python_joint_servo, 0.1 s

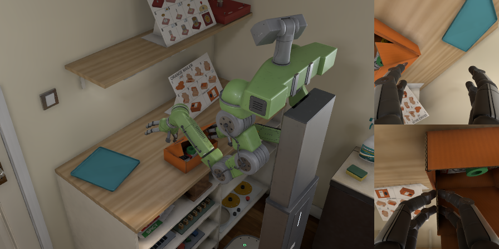R joints -31 -32 3 130 126 62 120, 436 -123 122, 86 -5 -51, 7 100 3, 0, tips 18 -5 145, 18 7 146, -18 7 146, -18 -5 145. L joints -2 -32 61 99 151 109 9, 520 157 227, 61 -13 -78, 64 67 38, 126, tips 18 72 147, 18 -72 147, -18 -72 147, -18 72 147. Torso joints 802. Base. Camera -556 1209 1357, 53 -61 -58, -76 -65 0
right.servo_j([-0.547, -0.567, 0.047, 2.269, 2.196, 1.074, 2.086])
right.gripper.move(0.000)
right.move_thumb(0.018, -0.005, 0.145)
right.move_index(0.018, 0.007, 0.146)
right.move_middle(-0.018, 0.007, 0.146)
right.move_ring(-0.018, -0.005, 0.145)
left.servo_j([-0.029, -0.558, 1.068, 1.720, 2.637, 1.907, 0.151])
left.gripper.move(0.126)
left.move_thumb(0.018, 0.072, 0.147)
left.move_index(0.018, -0.072, 0.147)
left.move_middle(-0.018, -0.072, 0.147)
left.move_ring(-0.018, 0.072, 0.147)
torso.move(0.802)
base.move(0.000, 0.000, 0.000)

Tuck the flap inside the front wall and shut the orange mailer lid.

right.servo_j([-0.543, -0.565, 0.046, 2.267, 2.200, 1.069, 2.088])
right.move_thumb(0.018, 0.019, 0.130)
right.move_index(0.018, -0.028, 0.120)
right.move_middle(-0.018, -0.027, 0.123)
right.move_ring(-0.018, 0.025, 0.125)
left.servo_j([-0.111, -0.479, 1.182, 1.549, 2.512, 2.097, -0.038])
